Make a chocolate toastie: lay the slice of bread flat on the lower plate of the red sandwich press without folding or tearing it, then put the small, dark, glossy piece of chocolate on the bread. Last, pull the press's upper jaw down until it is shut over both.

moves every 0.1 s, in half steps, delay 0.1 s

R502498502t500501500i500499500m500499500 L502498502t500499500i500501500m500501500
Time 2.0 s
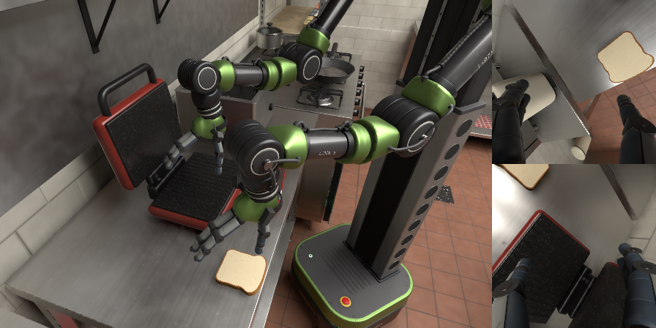C539 R466628409464588469419454463126t500425646i512574647m488574647e539582474 L493628343457588479579548539126t500575645i512426647m488426647e580582387

R502498502500496502500 L505502503500502500500t500497501i500502501m500502501
R502498502500490502500 L507506505500506500500t500492503i500506502m500506502
R503498504499480506500t500502501i500499501m500499501 L512514508500512502500t500497501i500502501m500502501
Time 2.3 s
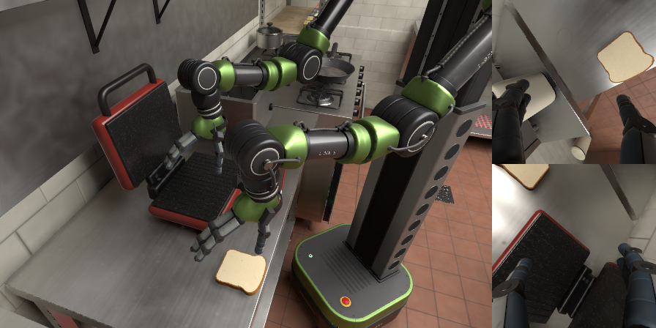C539 R466628409464588469420454463126t500426646i512573647m488573647e539582474 L493628343457588479579548539126t500574646i512427647m488427647e580582387

R503498504497470509500t500507503i500495502m500495502 L514520512498516502500t500488504i500510503m500510503
R501500506496462511500t500504501i500497501m500497501 L519524513498520502500t500500498i500501499m500501499
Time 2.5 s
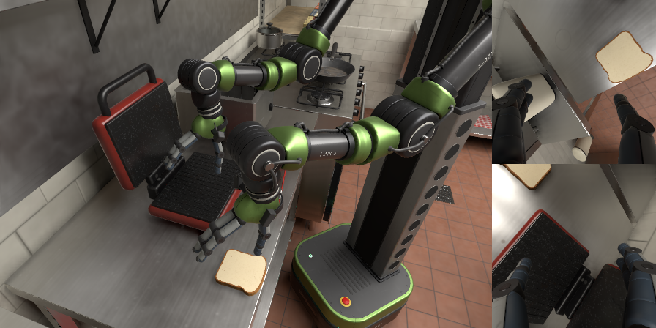C539 R466628409464587467422453460126t500427646i512573647m488573647e539582474 L493629344456588480580548537123t500570647i512430648m488430648e581582387

R501498506496456511500t500513504i500490503m500490503 L519526515498522500500i500501498m500501498
R501500504496454511500t500500498i500499499m500499499 L519526513500522502500t500503497i500499498m500499498
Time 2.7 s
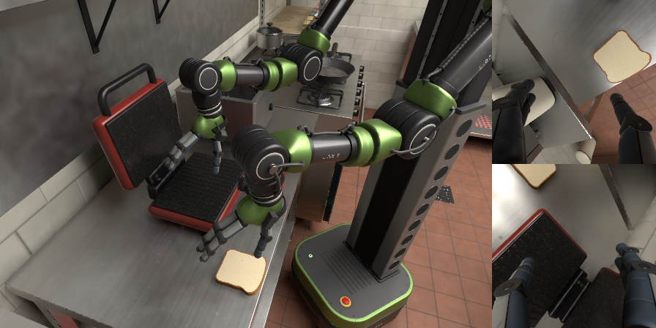C539 R466628409465586463427450453121t500431648i512570648m488570648e540583475 L494631345455587482581549533114t500565649i512434649m488434649e583584388

R501500504494452511500t500497498i500503498m500503498 L519528513500522502500t500498499i500502499m500502499
R501500504494452511500t500503500i500498500m500498500 L519528513500520502500t500496499i500504499m500504499
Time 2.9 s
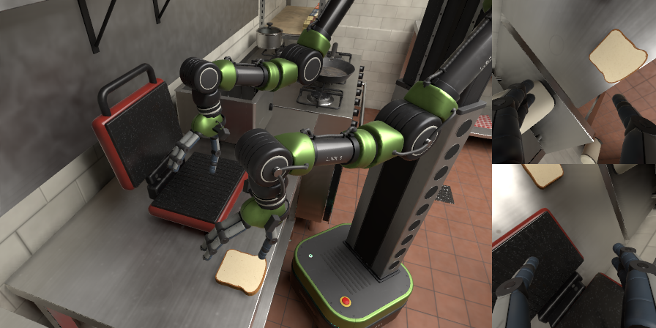C539 R466628409468585457435448444112t500436649i512565649m488565649e540584476 L496633346454587485583549527118t500568646i512433647m488433647e584585388

R501498504492452512500t500500498i500500498m500500498 L519528513498520502500t500496500
R501498504492452512500t500501499i500498499m500498499 L519528515498522500500t500496500i500504500m500504500
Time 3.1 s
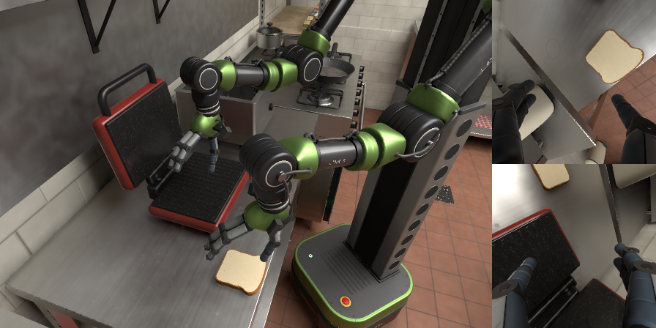C539 R466628409471583452445445437118t500433647i512568648m488568648e540585477 L497636347452587488584549523113t500566646i512435647m488435647e586587389

R501500504492452510500t500500498i500499499m500499499 L519526513498522502500t500495500i500505500m500505500
R501500506492452510500t500502499i500497499m500497499 L519528513500522502500t500495500i500505500m500505500
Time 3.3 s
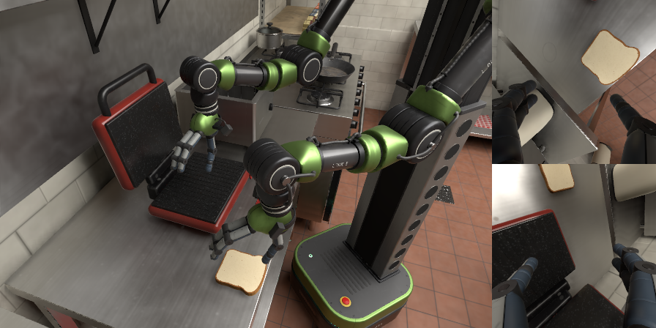C539 R466628409476581446456442432114t500435646i512566647m488566647e540585478 L498638348451587490585550518109t500564646i512437646m488437646e588588390

R501500508491454508500t500508501i500494501m500494501 L519528513500522502500t500495500i500505500m500505500
R507504515493460505500t500519502i500486502m500486502 L519528513500522502500t500495500i500505500m500505500
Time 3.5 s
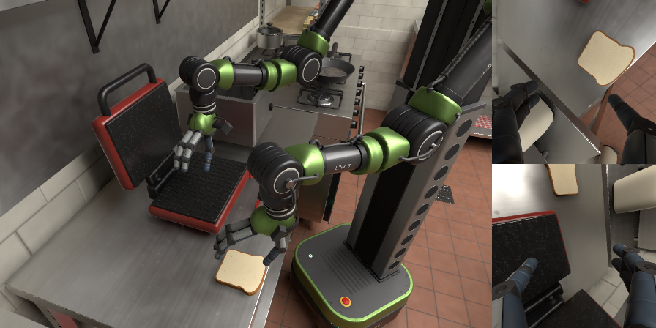C539 R466628409481579442467439428112t500436646i512564647m488564647e540586479 L500640349450587493586550512102t500560646i512441647m488441647e589590390

R514508522496466503500t500502500i500499500m500499500 L519528513500520502500t500495500i500505500m500505500
R521510529500472502500t500507500i500493500m500493500 L519528513500520500500t500495500i500505500m500505500
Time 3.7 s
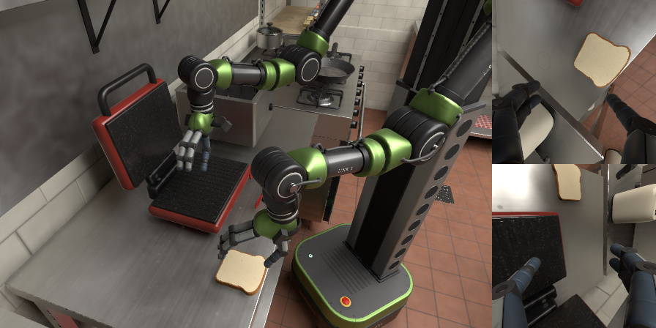C539 R466628409487577438477437426099t500443647i512559648m488559648e540586480 L501643350450586496586551507097t500557646i512444646m488444646e591591391

R524512532502478502500t500496498i500501498m500501498 L519526513498520502500t500495500i500505500m500505500
R527514536504482501500t500500499i500499499m500499499 L520528513498522502500t500495500i500505500m500505500
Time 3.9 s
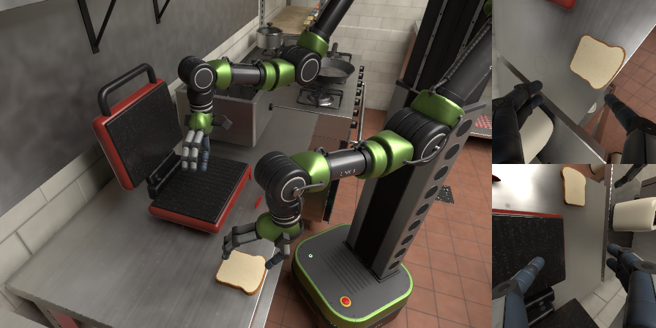C539 R467629411492577437483436425095t500445647i512557648m488557648e540587482 L502645351449586499586551502091t500554646i512447646m488447646e592592391

R529516538506486501500t500502500i500499500m500499500 L520528513500522502500t500495500i500505500m500505500
R530516542506488501500t500514500i500490501m500490501 L519526513500522502500t500495500i500506500m500506500
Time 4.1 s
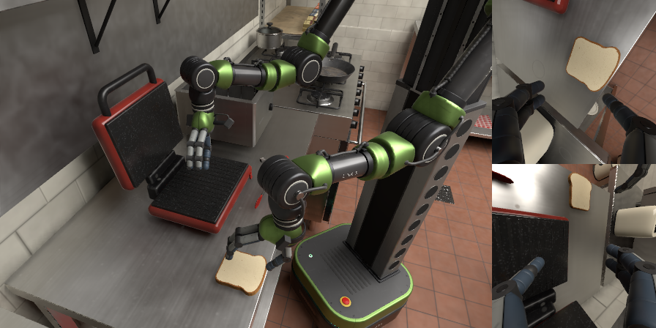C539 R469630414495578437488437423093t500445646i512556647m488556647e542588483 L503648352449586502586551497085t500551646i512449646m488449646e594593392

R532518541508488501500t500503500i500497500m500497500 L519528513500522500500t500495500i500505500m500505500
R532518545508488501500t500501499i500497499m500497499 L517528513500522502500t500495500i500505500m500505500
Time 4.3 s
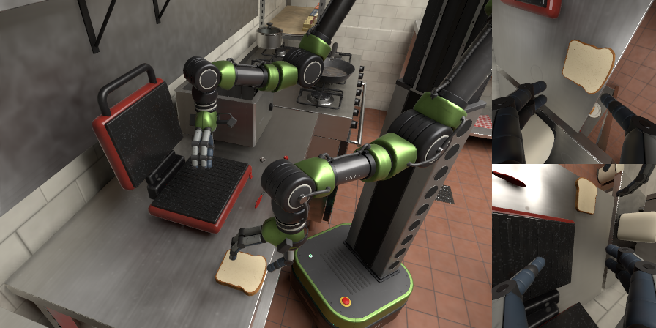C539 R472632417497579438491439422086t500450646i512553647m488553647e544590485 L505650353449586505585552492079t500548646i512452646m488452646e595594392

R535518547510488500500t500504499i500498499m500498499 L517526513500520502500t500495500i500505500m500505500
R540520552510486500500t500515499i500491500m500491500 L517526513500520502500t500495500i500505500m500505500
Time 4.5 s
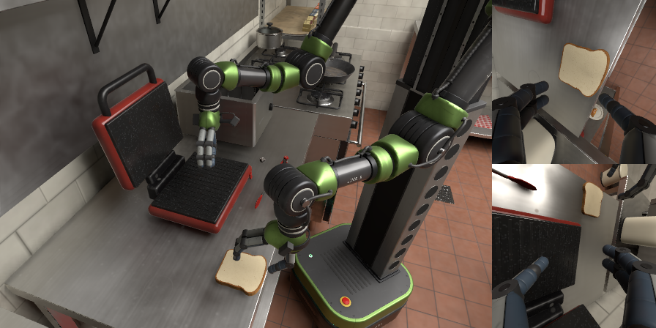C539 R474633420499580440493440420082t500451646i512551647m488551647e546592486 L506652354449586509584552486073t500545646i512455646m488455646e596594393

R543520558510486500500t500502500i500497500m500497500 L519526513500520502500t500498500i500502500m500502500
R548522565512484500500t500499500i500495500m500495500 L516526511500520502500t500489499i500509500m500509500
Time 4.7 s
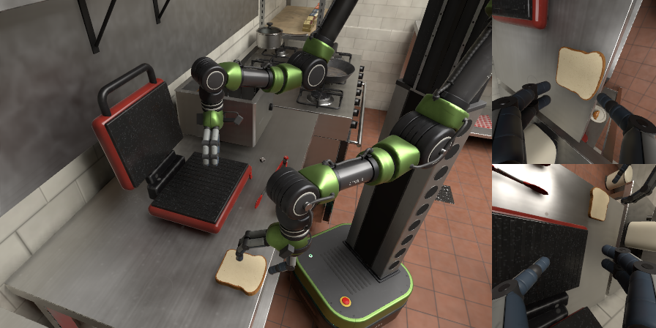C539 R477635424501582442496442418073t500457645i512548647m488548647e548594488 L507654355449585512583552482067t500542646i512458646m488458646e597595393

R553522572514482502500t500498500i500499500m500499500 L514522510500516502500t500496500i500504500m500504500
R561524583517478503500i500500499m500500499 L512514508500512500500t500489498i500509499m500509499
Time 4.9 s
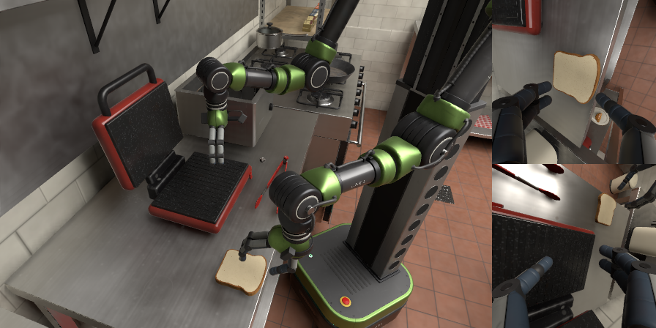C539 R481637429503583445500445417071t500457646i512545647m488545647e551596491 L508657356449585515582553477062t500540645i512460646m488460646e598596394

R571526593519474503500t500508500i500496500m500496500 Lt500502500i500500501m500500501
R577528602521472504500t500503500 L505502503i500499500m500499500
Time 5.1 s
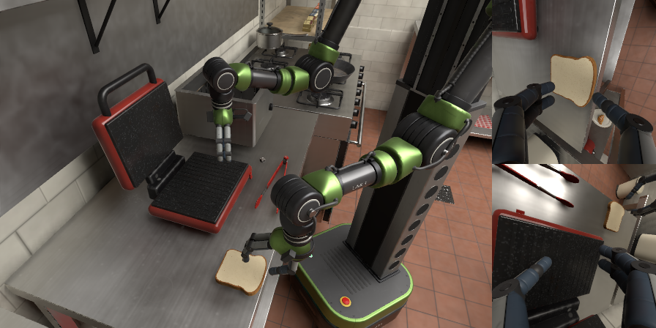C539 R485639435506586449505449414069t500458645i512544647m488544647e555598494 L509658356450585517581553474053t500535645i512465646m488465646e599596394

R582530608523472504500t500502500i500495500m500495500
R582534610526472508500t500501500i500495500m500495500
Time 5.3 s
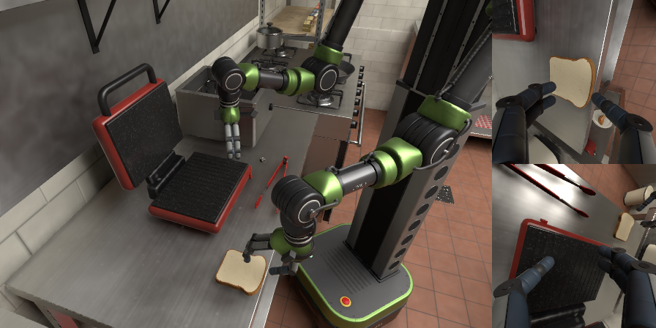C539 R491641443508588454512453412063t500462645i512542647m488542647e561601498 L510659357450585517580553473054t500536645i512465647m488465647e599596394

R582538608530472509500t500502500i500499500m500499500
R576544598535474512500t500512498i500492499m500492499
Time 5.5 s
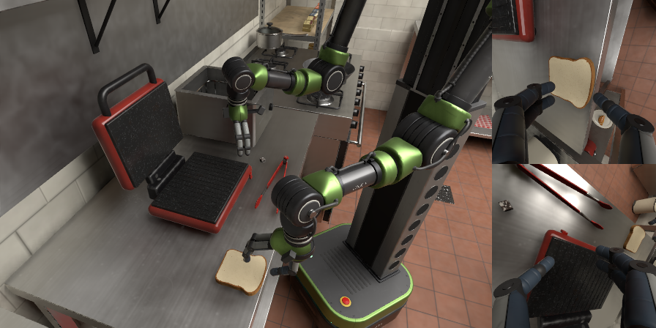C539 R497644452510591461520459411061t500462645i512539646m488539646e568604502 L510659357450585517580553473057t500538645i512464646m488464646e599596394

R570552589539476514500t500503500i500496500m500496500
R562556576541478515500t500502500
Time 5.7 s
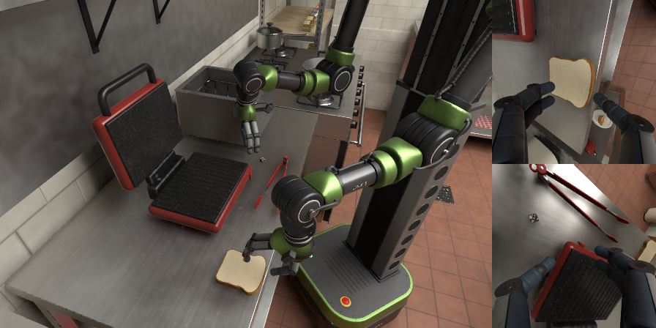C539 R504647461510595470528468409055t500465645i512538646m488538646e575606506 L510659357450585517581553473057t500538645i512464646m488464646e599596394

R554556566541480515500t500497501
R543550551535484516500i500498500m500498500
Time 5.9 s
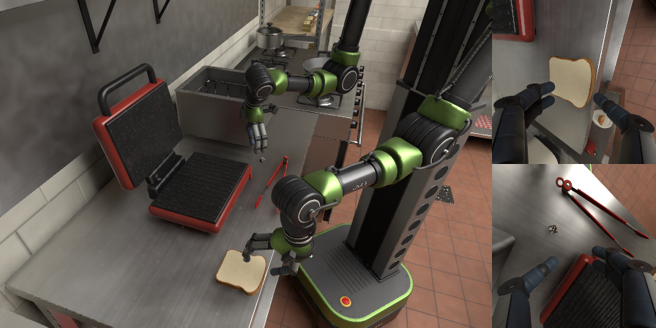C539 R509652468507598481534479408050t500467645i512535646m488535646e582607510 L510659357450585517581553473057t500538645i512464646m488464646e599596394

R533538539527488514500
R521526527518494509500
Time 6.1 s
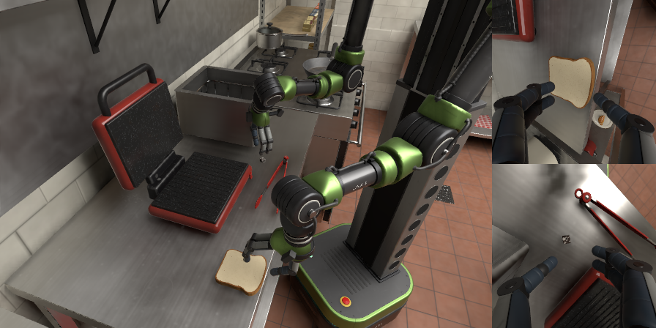C539 R512656472504600492540491409051t500466645i512534646m488534646e586607513 L510659357450585517581553473057t500538645i512464646m488464646e599596394

hold
hold
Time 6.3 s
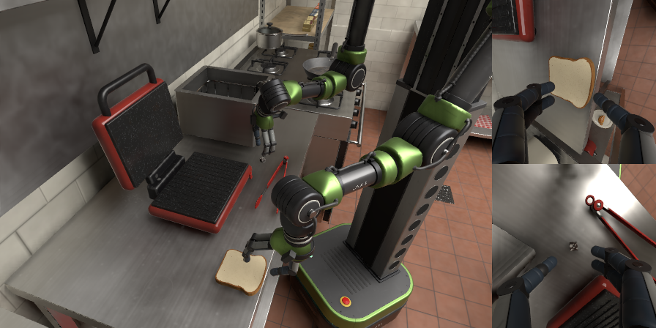C539 R514659475501600498542498409050t500466646i512533646m488533646e589607514 L510659357450585517581553473057t500538645i512464646m488464646e599596394

hold
R503500504500500500500
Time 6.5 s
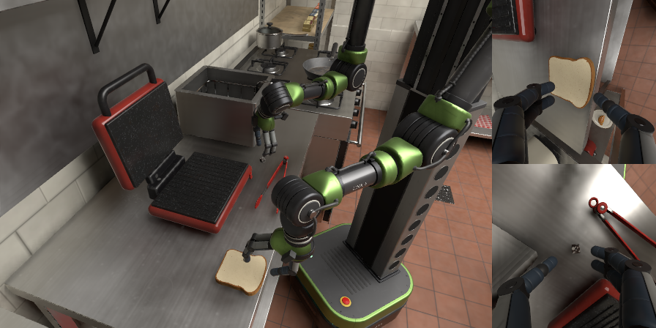C539 R515659475500600500542500409049t500466646i512533646m488533646e589607515 L510659357450585517581553473057t500538645i512464646m488464646e599596394

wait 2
R500498502
Rt500499500
